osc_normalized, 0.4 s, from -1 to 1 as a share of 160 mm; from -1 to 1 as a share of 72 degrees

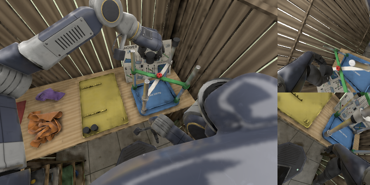R 167 -169 927, -40 2 -92, 88 -26 -39, 96, tips 15 -12 123, 21 106 124, 4 106 125, -13 107 122, -28 104 102. L 397 -239 1267, 28 -24 -93, 48 87 -8, 30, tips 15 -23 125, 23 -68 125, 6 -68 126, -10 -43 56, -22 -42 51. Base. Head -27 59. Camera 94 -32 1572, 47 -23 -85, -45 -89 0

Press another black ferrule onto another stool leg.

[0.000, -0.002, 0.000, 0.000, 0.000, 0.000, -1.00, 0.000, 0.000, 0.000, 0.000, 0.000, 0.000, 0.000, 0.000, 0.000, 0.000, 0.000, 0.000, 0.000, 0.000, 0.000, -0.239, -0.546, -0.024, 0.005, 0.002, 0.064, 0.68, 0.000, 0.000, 0.000, 0.000, 0.000, 0.000, 0.000, 0.000, 0.000, 0.000, 0.000, 0.000, 0.000, 0.000, 0.000, 0.000, 0.000, 0.000, 0.000, 0.000]
